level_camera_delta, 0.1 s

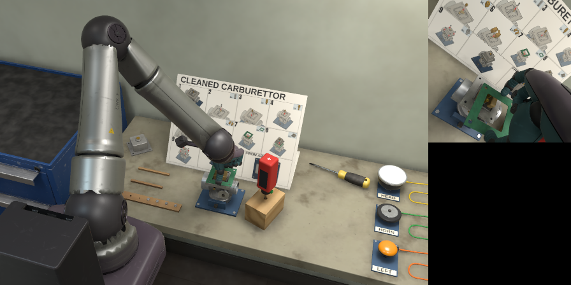R 20 950 968, 0 100 -2, 27 2 96, 39, tips 15 10 118, 15 84 119, 6 45 64, -10 41 58, -22 41 52. Base. Camera 1097, 0 65 76, 100 0 0

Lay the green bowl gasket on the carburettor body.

R496503538500503499485t500504500i500495500m500500500r500500501l500500500 B500500500
